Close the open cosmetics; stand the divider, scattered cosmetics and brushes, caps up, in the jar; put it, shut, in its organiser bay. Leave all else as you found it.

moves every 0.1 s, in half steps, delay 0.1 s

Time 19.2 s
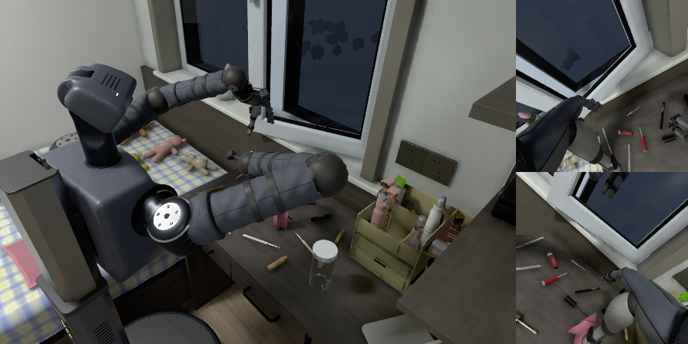C534 R516676489512598516562480576096t515488623i523606624m506606625r490540570l478538563e538602401 L504637524500600500437500422096t515512623i523395624m506394625r490460566l479461560e416617530

R514504502497518501500t500511501i500486501m500488500 Lt500488501i500513501m500512500
R523506502497534503500t500514501i501489500m500488500 Lt500493501i500506500m500512500
R531508503497548503500t500512500i501490500m500488500e488498545 Lt500496500i500503500m500505500
R538512504497558503500t500512500i500489500m500488500e486498555 Lt500499500i500501500m501500500
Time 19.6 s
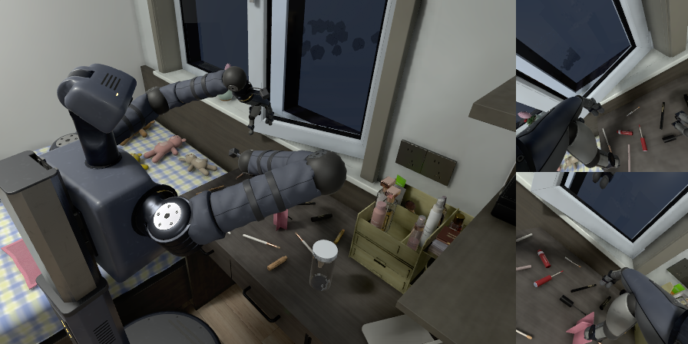C534 R520677489513598512575482564075t515502625i524590626m506593625r490540566l479539560e537602407 L504637524500600500437500422080t515502624i523407625m506407625r490460566l479461560e416617530

R542514504496564505500t500513500i500489500m500488500e485506557 Lt500481501i500510501m500507500r500500498l500500498
R544516505498568505500t500512500i500489500m500488500e486512555 Lt500497500i500501500m500502500r500499500l501500500
R544516505498568505500t500510500i500489500m500488500e488518551 Lt501483499i500508500m500509499r500500499l500500499
R545516503499566506500t500508500i500494500m500495500e487520547 L501506498t500507499i500496499m500498500r500500501l500500501
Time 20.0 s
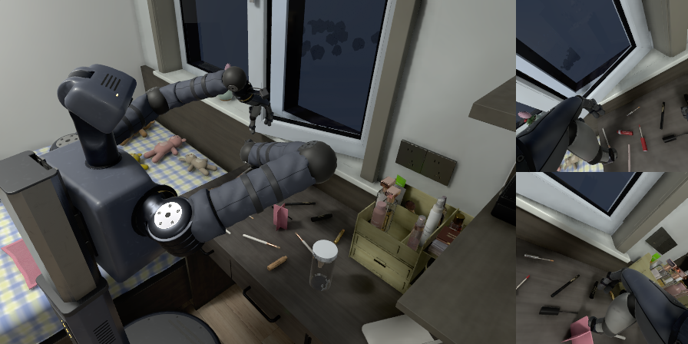C534 R529680489513599504595486526048t515515624i524578626m506579625r490540566l479539560e535603416 L504637524500600500437500422064t515491625i523413626m506411625r490460565l479461559e416617530

R545518503500566504500t500502500i500496500m500495500 L502518495501502498500
R545518503500568504500t500503500 L504530491503502497500i500495500
R545518503502568505500t500505499i500496499m500496499l500500499 L506542487503504497500
R547520504502566505500t501519495i499490497m500491497r500500497l501500497 L508554482503504497500
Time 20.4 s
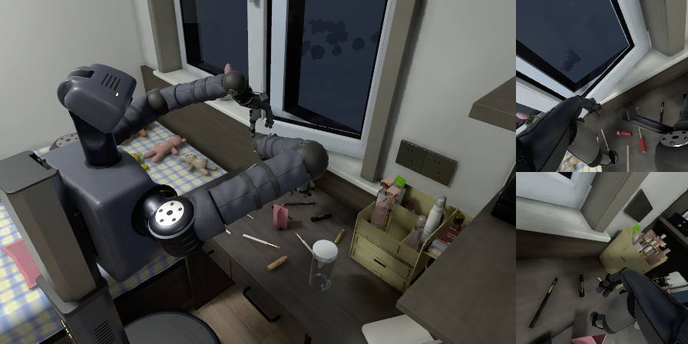C534 R538684490509600498596491475034t515521624i524570626m506571625r490540566l479539560e532609426 L504641523501600501437502423072t515497624i523409625m506409625r490460566l479461560e416619530

R548524502502566505500t499500500i500501500m501500500r500501500l501500500e486534535 L509564476503504497500
R546526501505566504500t500495501m500503501r500500501l500500501e485538537 L513570471503506497500
R545526503505566504500e483544536 L514572469501506498500
R543530502505564502500e481546537 L514572469500506500500
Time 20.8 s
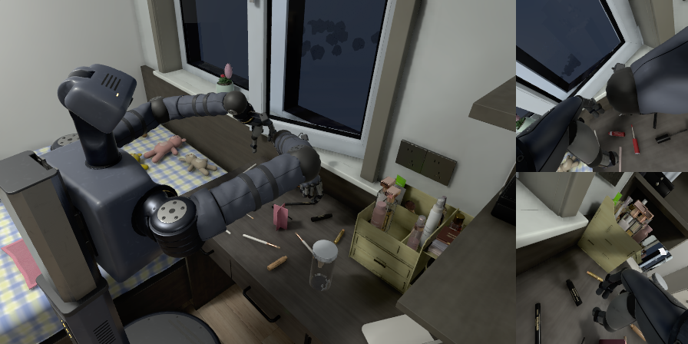C534 R548689490503600497572495431027t515527624i524569625m506569625r490540566l479539559e530617434 L506655518503600504434505425074t515498624i523409625m506409625r490460566l479461560e416627530

R538534499505558502500e480546535 L516574470500506500500
R529534500504542502500 L517574468500506500500
R520534500503524499500 L516572465497506501500
R511524500501510498500 L515572467497506503500
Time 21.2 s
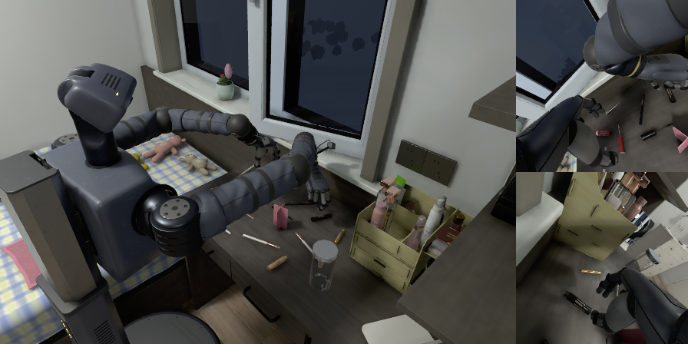C534 R556697491499600499537499407032t515524624i524570625m506570625r490540566l478539560e525627441 L510671511503600504430505428074t515498624i523409625m506409625r490460566l479461560e419635528

R504510500 L517572468497506503500
L516570470497506501500
L512564473499506502500
L510556478499504502500
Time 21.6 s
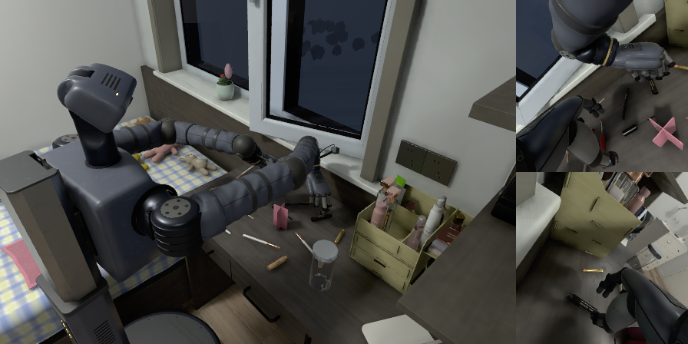C534 R557700491500600499533500406032t515524624i524570625m506570625r490540566l478539560e524630443 L514687504502600501427502431074t515498624i523409625m506409625r490460566l479461560e422644524

L507544484497502501500
L505536489
L502528495500500500500
L502518496e503500499
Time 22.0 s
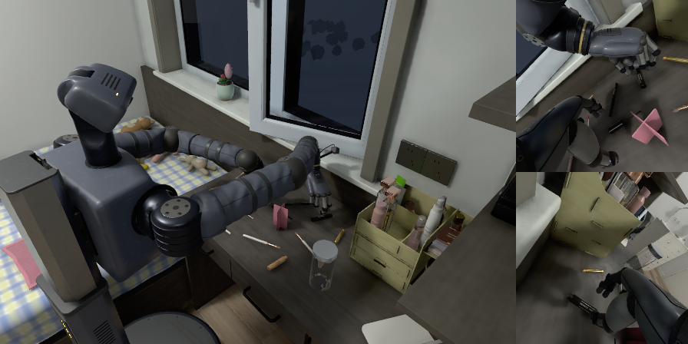C534 R558700491500600500533500406032t515524624i524570625m506570625r490540566l478539560e524630443 L515698500500600500426500433074t515498624i523409625m506409625r490460566l479461560e424650521

L501506498e502496501
hold
hold
R500500500
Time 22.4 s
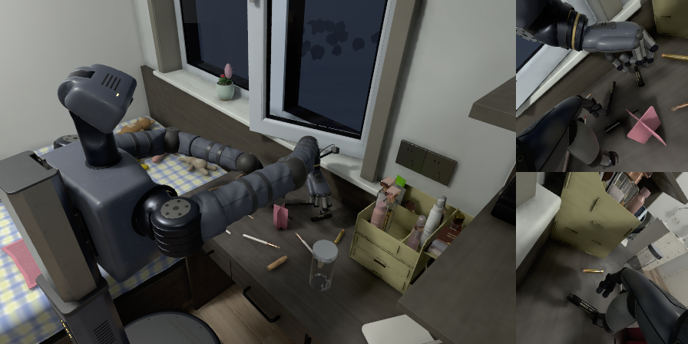C534 R558700491500600500533500406032t515524624i524570625m506570625r490540566l478539560e524630443 L516700500500600500426500433074t515498624i523409625m506409625r490460566l479461560e424650521

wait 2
R502522501 L498522499
R503544503 L498544499
R503550503 L500550500
R501544503500502500500 L500544500
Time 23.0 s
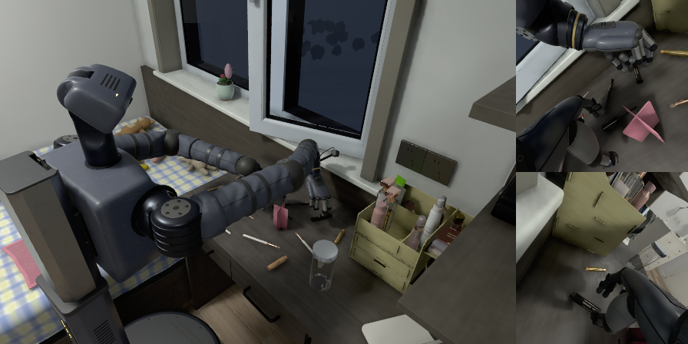C534 R558705491500600500533500406032t515524624i524570625m506570625r490540566l478539560e522634444 L515705500500600500426500433074t515498624i523409625m506409625r490460566l479461560e424653520

R499532502 L498532499
R500520500 L498520499
R500516500 L500516500
R502514501 L500514500
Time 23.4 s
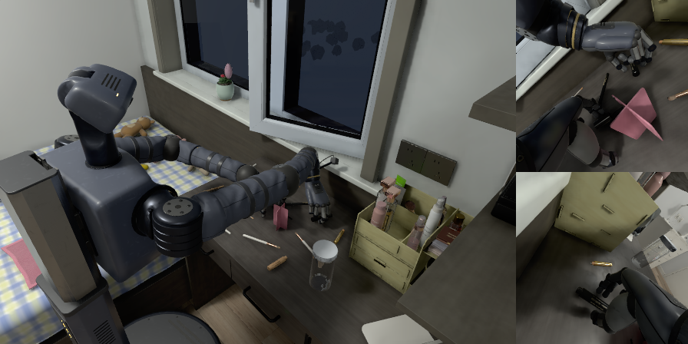C534 R558712491500600499532499405032t515524624i524570625m506570625r490540566l478539560e519639446 L515712500500600500426500433074t515498624i523409625m506409625r490460566l479461560e423657519

R500508500 L500508500
hold
hold
Rt500499501
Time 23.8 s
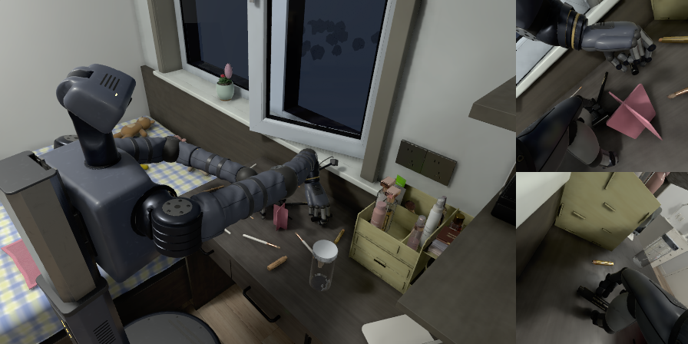C534 R558713491501600500532500405031t515524624i524570625m506570625r490540566l478539560e519640447 L515714500501600500426501433074t515498624i523409625m506409625r490460566l479461560e423658518

R500504500 L500502500t500495500i500504500m500504500
Lt500487500i500511500m500512500
Rt500498500 Li500511500
Lt500488500i500511500m500512500
L501502503t500489500i500512500m500512500
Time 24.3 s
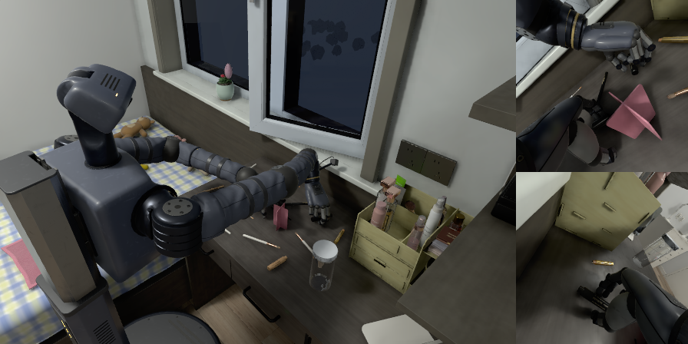C534 R558713491500600500532500405031t515524625i524570625m506570625r490540566l478539560e519640447 L515713499500600500426500433056t515490624i523418626m506418625r490460566l479461560e423658518

R500504500t500498500 Lt500490500i500511500m500510500
Lt500490500i500506500m500505500
Rt500497501 Lt500499500
Lt501492499i500505499m500505499r500500498l500500498
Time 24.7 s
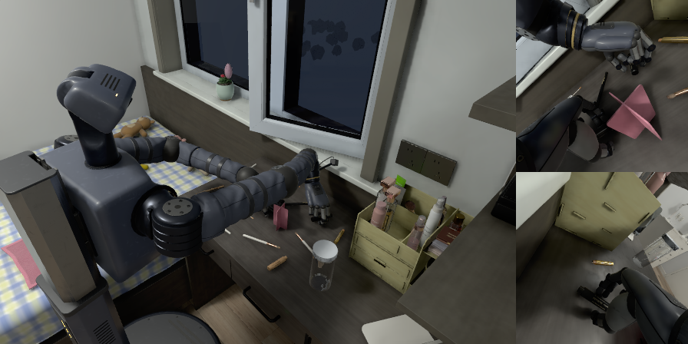C534 R558713491500600500532500405032t515524624i524570625m506570625r490540566l478539560e519640447 L515713499500600500426500433035t515480625i523431626m506430625r490460566l479461560e424658518

Lt501486497i499508498m500508498r500500497l501500497
Lt501484497i499508498m500508498r500500497
Lt500501501i500497501m500497501r500500502l500500502
Lt499507502i501494502r500500502l500500502
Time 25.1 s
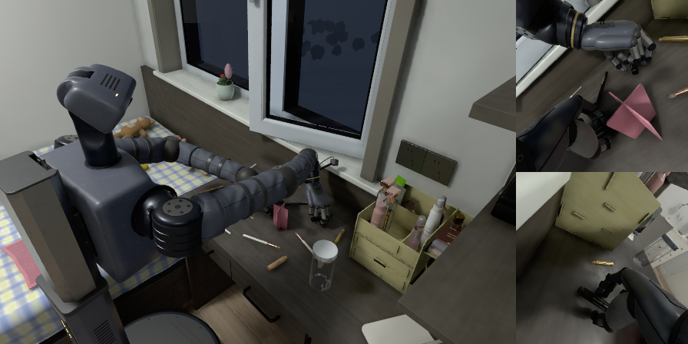C534 R558713491500600500532500405031t515524625i524570625m506570625r490540566l478539560e519640447 L515714500500600500426500433015t516468623i523438624m506437624r490460563l479461557e423658518

Rt500505500i500495500m500495500 L500500500t500501501i501499501m500500501
Lt500492498i500505499m500506499r500499498l500499498
Rt500506500i500494500m500495500 Lt501485496i499509498m500510497r500500497l501500497
Rt500506500i500494500m500495500 Lt501487496i499508498l501500497
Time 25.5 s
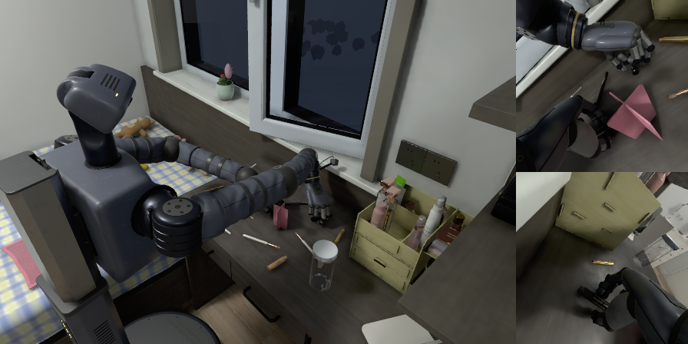C534 R558713492500600500532500405026t515526625i524567626m506567625r490540566l478539560e519640447 L515713500500600500426500433018t515469624i524436625m506436625r490460565l479461559e423658518

Rt500507499i500494500m500495500 Lm500506498r500500497l501500498
Rt500508499i500494500m500495500 Lr500500497l500500498
Rt500507499i500494500m500495500 Lm500506498l500500498
Rt500501500i500499500m500495500 Lt501489497i499506498r499500497l500500498
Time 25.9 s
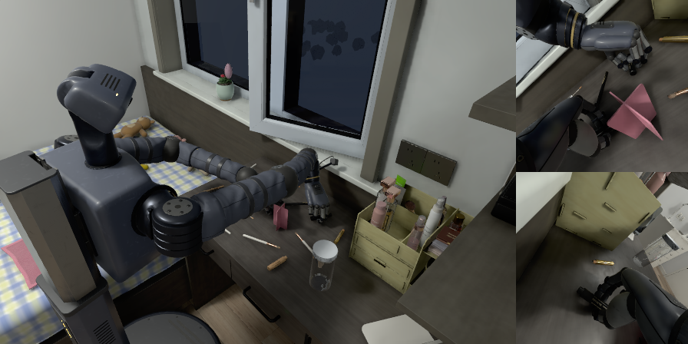C534 R558713492500600500532500405016t515530625i524560626m506561625r490540566l478539560e519640447 L515714500500600500426500433013t516466623i523438625m506438624r491460561l479460555e423658518

Rt500503499i499497499m500499500
Rt501509497i499495498m500498498r500501499l500500499 Lm499507498r500499497l500499498
Rt502516495i499492497m500496497r500500497l501500497
Rt502519494i498491497m500494497
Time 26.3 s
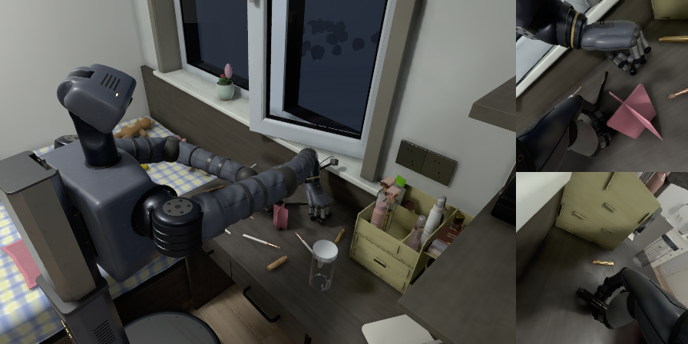C534 R558713492500600500532500405014t514530625i524558626m506559625r490540566l478539559e519640447 L515714500500600500426500433013t516466623i523438625m506439624r490460558l479460553e423658518

Rr500500497l501501497 Lr499499499l500499499
Rt502517495m499493497r500500497l501500497
Rr500500497l500500498
Rt503517495r500500497l500500498 Lt501488496r500498499
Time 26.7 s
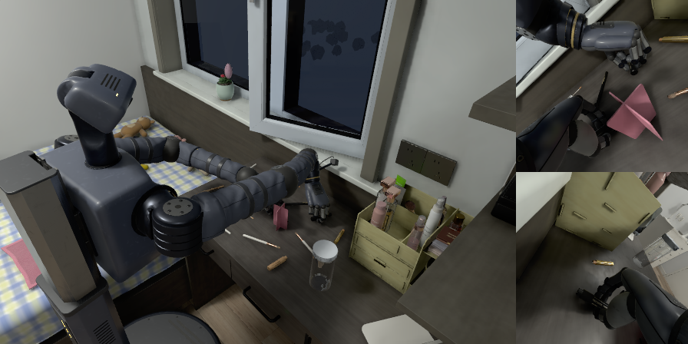C534 R558713492500600500532500405012t514532624i523558626m506559625r491540562l479539555e519640447 L515714500500600500426500433013t516466623i523438625m506439625r490459557l478459551e423658518

hold
R499500497r500501497l500501498 L500498500
R499492497 L500494500
R500484500 L500488500
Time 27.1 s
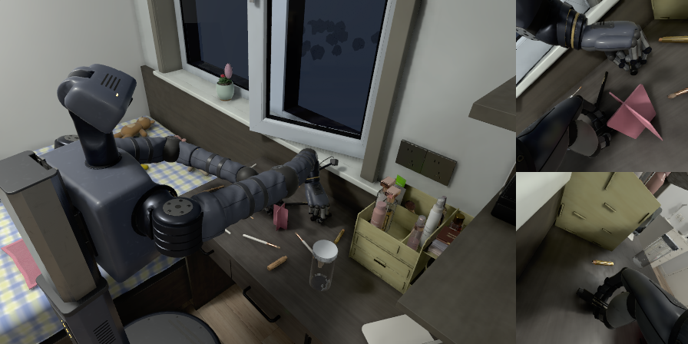C534 R558713491500600500532500405012t514532624i523558626m506559625r491540558l479540553e519640447 L515713500500600500426500433013t516466623i523438625m506439625r490457556l478459551e423658518

R500476500i499491497r499501498l500501499 L500486500e505484504
R496468505502496501500 L500484500e502486505
R491456511505486502500e521454483 L500482500
R483448519511472505500m500493497r500502499l500501499 L497478503
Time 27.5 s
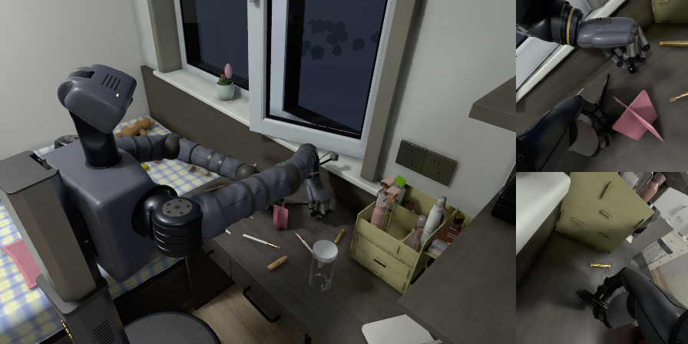C534 R558707492500600501535501406012t514532624i524558626m506559625r490541556l478541552e521637445 L515710500500600500426500433013t516466623i523438625m506439625r490457556l478459551e424656519

R473440525519454506500 L490472508
R466440526524440511500 L483464512505502498500
R464446525525436513500 L479452517509502495500
R463454523524434515500 L472442523511502494500
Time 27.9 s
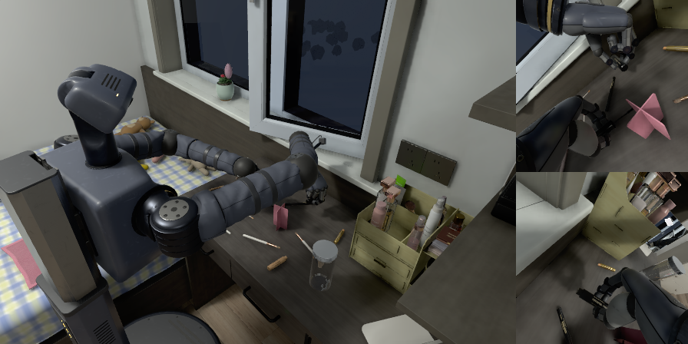C534 R550693499489598515570519431012t515532624i524558626m506559625r490543556l478542551e531621432 L512702502502600504425504434013t516466623i523438625m506439625r490457556l478459551e421652523

R464458521525434518500e530470439 L466434526516504494500e469462534
R464462517524436520500e525480439 L463428529520504494500e470456532
R464466512522436523500e524494443 L464428530523504493500e469458530
R465470508522436525500e521506448 L464428530522504495500e471462524
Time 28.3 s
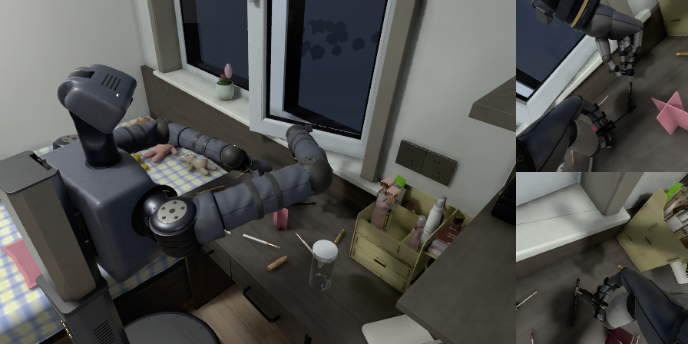C534 R542686503468592521588537471012t515532624i524558626m506559625r490543556l478542551e536617422 L506688508507598516424516437013t516466623i523438625m506439625r490457556l478459551e416645529

R468472507521436527500e517514457 L464430530521502497500e472458523
R464476506517438530500e511520470 L464430530523502497500e474454519
R463478503514438533500e507524484 L466430531527504499500e471456520
R462480501513438534500 L468430532526504501500e476454513
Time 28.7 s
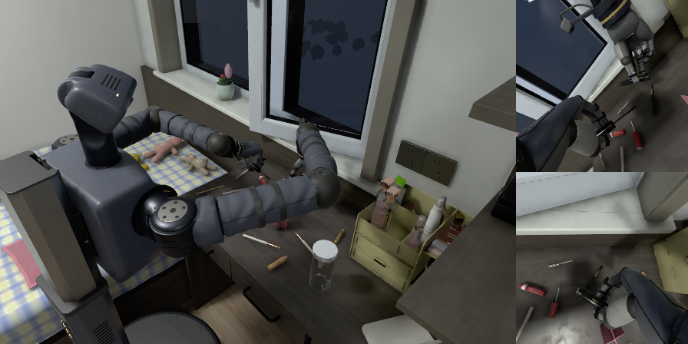C534 R534679504441580512580556520012t515532624i524558626m506559625r490543556l478542551e539619412 L498672516511594533423529443013t516466623i523438625m506439625r490457556l478459551e409636534

R461480498510438535500 L468432532527502503500e476454513
R458482496505440537500 L472438527525502503500e481458507
R453482496502440538500 L479448521523502504500e484464506
R455484497500446535500 L484460515520500505500e496468500
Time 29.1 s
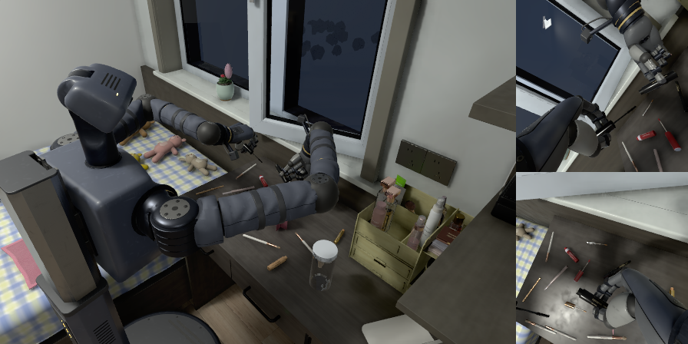C534 R524674502422560484544572553012t515532624i524558626m506559625r490543556l478542551e539625416 L492657523511586550422538451013t516466623i523438625m506439625r490457556l478459551e403626537

R461486498498458528500 L491470511517500506500e498474499
R467486500497470521500 L499480502514500504500e506480496
R473486501498480514500 L508492493508500501500
R481490502498488510500 L509496491504500502500t500488496i500505499m500507497
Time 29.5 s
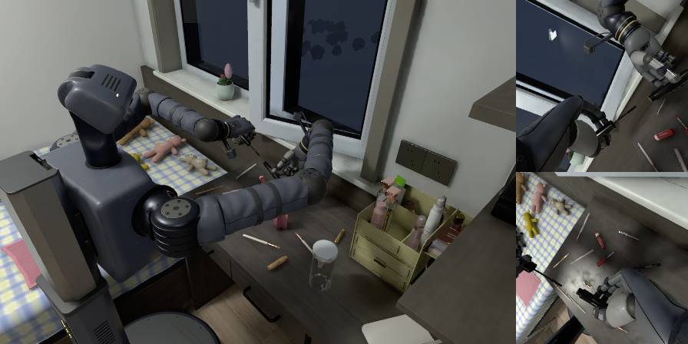C534 R515669501420543458511578561012t515532624i524558626m506559625r490543556l478542551e534630428 L491651524508579560420542456013t516466623i523438625m506439625r490457556l478459551e404620536

hold
hold
hold
hold
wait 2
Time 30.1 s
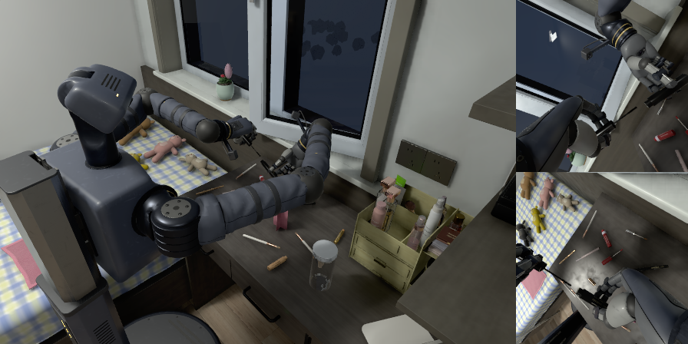C534 R514669502420541456508579560012t515532624i524558626m506559625r490543556l478542551e533630429 L491651524508579561420541456013t515466623i524438625m506439625r490457556l478459551e405620536

hold
L500504496
L500508491502498501500
L500510489
L503510488
L505508489
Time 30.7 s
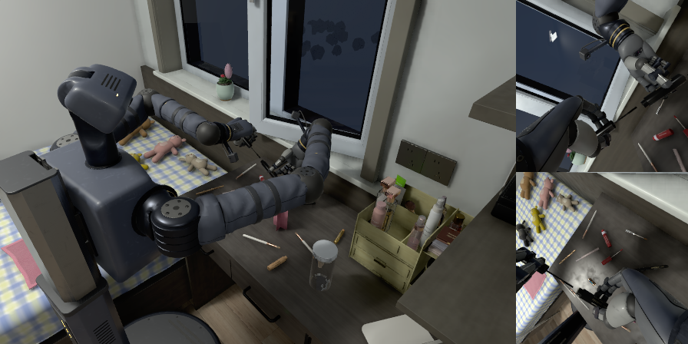C534 R514669502420541456508579561012t515532624i524558626m506559625r490543556l478542551e533630429 L491653522507579561420541456013t515466623i524438625m506439625r490457556l478459551e407621535

L507506490
L509506491
L509508491
L513510486
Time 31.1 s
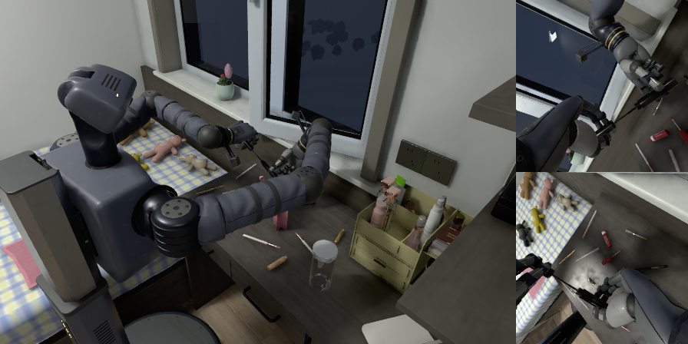C534 R514669502420541456508579561012t515532624i524558626m506559625r490543556l478542551e533630429 L493654520507579561420541456013t515466623i524438625m506439625r490457556l478459551e409622534

L517512481
L518512480
L520512480
L521514479501500498500
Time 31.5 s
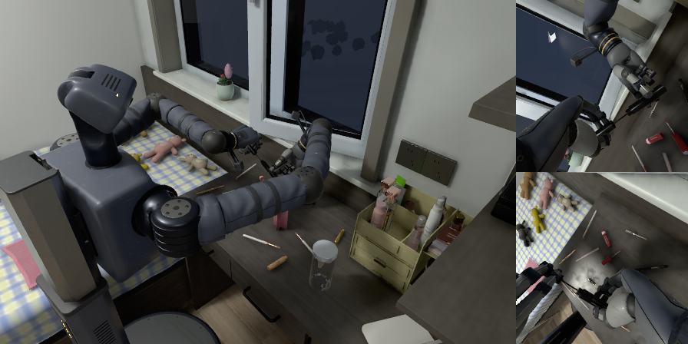C534 R514669502420541456508579561012t515532624i524558626m506559625r490543556l478542551e533630429 L496657517507579561420541456013t515466623i524438625m506439625r490457556l478459551e414624532

L518514480
L517512481
L516510483e523498484
L513510486
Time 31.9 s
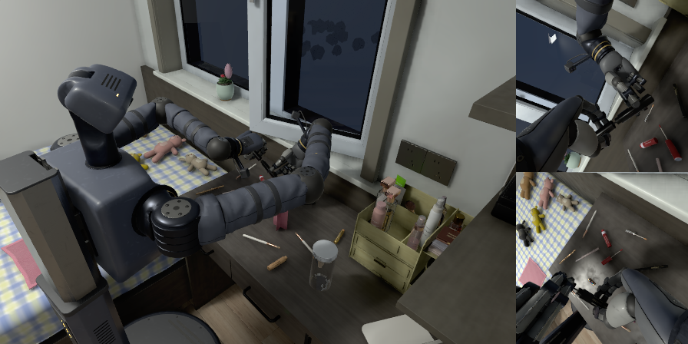C534 R514669502420541456508579561012t515532624i524558626m506559625r490543556l478542551e533630429 L500660512507578562421542456013t515466623i524438625m506439625r490457556l478459551e419626528

L509506489501500498500
L503504493508506493500
L498506495519514482500
L493508497537524462500
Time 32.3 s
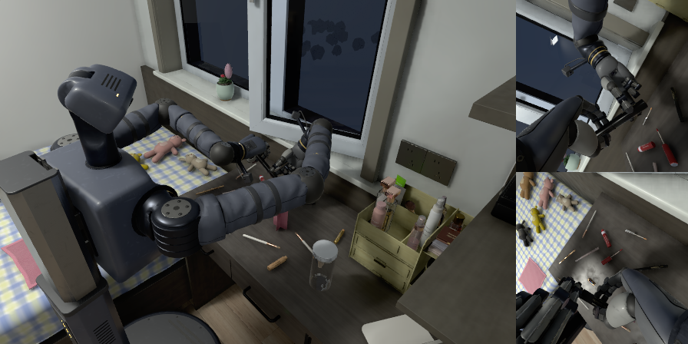C534 R514669501420541456508579560012t514532624i524558626m506559625r490543556l478542551e533630429 L503661510510576564421545458013t515466623i524438625m506439625r490457556l478459551e422626527

L488510497551536446500e475514517
L488514497558542441500e481512513
L490514498557542442500
L493512497544532456500e485534509
